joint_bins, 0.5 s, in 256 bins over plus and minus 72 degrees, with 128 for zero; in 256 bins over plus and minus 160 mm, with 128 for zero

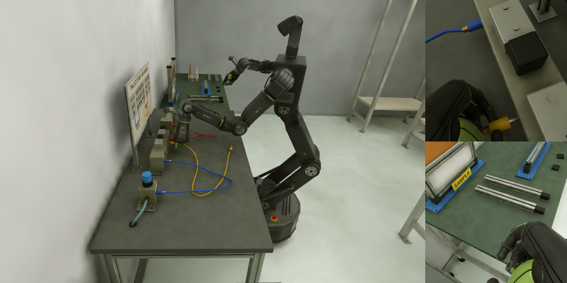R joints 54 60 -55 134 42 -94 137, 453 -223 1014, 38 47 -80, 49 -83 -25, 14, tips 17 27 106, 18 67 108, 7 43 74, -10 40 66, -22 39 60. L joints 33 17 21 80 -10 -103 94, 525 473 874, 44 -27 -86, 37 -81 45, 2, tips 18 -35 105, 18 -58 107, 6 -46 62, -10 -43 55, -22 -42 51. Torso joints 454. Base. Camera 19 1494 1540, 24 -84 -49, -95 -30 4

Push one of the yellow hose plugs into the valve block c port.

128 128 128 128 128 128 128 37 128 128 128 128 128 128 128 128 128 128 128 128 128 128 128 130 128 127 124 128 130 128 0 128 128 128 128 128 128 128 128 128 128 128 128 128 128 128 128 128 128 128
